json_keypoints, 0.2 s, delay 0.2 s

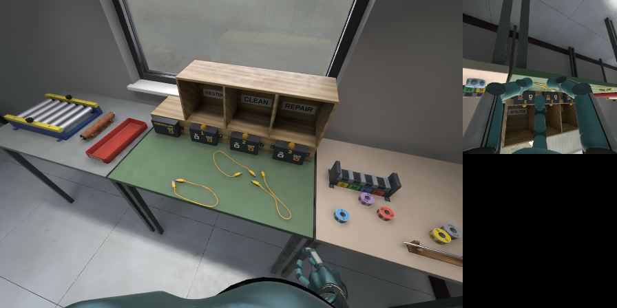R 385 -92 54, 58 46 -67, -28 89 37, 30, tips 0 -23 153, 20 12 153, -20 12 152. Base. Head 30 47. Camera 97 40 781, 59 34 -73, 50 -86 0
{"arm": {"points": [315.3, -147.4, 134.7, 392.0, -114.0, 45.2, 378.1, -69.7, 63.8], "thumb": [0.0, -23.4, 152.6], "index": [20.0, 11.6, 152.6], "middle": [-20.3, 11.7, 152.1]}, "base": [0.0, 0.0, 0.000], "head": [0.526, 0.819]}

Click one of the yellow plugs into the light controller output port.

{"arm": {"points": [316.2, -146.9, 134.8, 392.9, -113.8, 45.0, 378.9, -69.0, 63.8], "thumb": [0.0, -23.7, 151.9], "index": [20.1, 11.0, 152.2], "middle": [-20.8, 11.5, 152.2]}, "base": [21.4, 0.9, 0.090]}
